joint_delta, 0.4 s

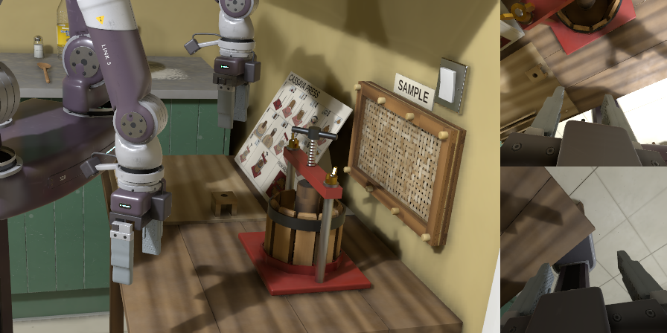R joints -7 -3 51 113 0 19 7, 311 -160 142, 0 0 -100, 0 -100 0, 94. L joints 4 -7 24 117 0 45 -12, 343 206 283, 1 0 -100, -14 -99 0, 56. Torso joints 749. Base. Camera 688 -1013 624, -23 92 -33, 96 26 7

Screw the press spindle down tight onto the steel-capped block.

R500499500501499499501500 L496481497519499512514500 B500500500
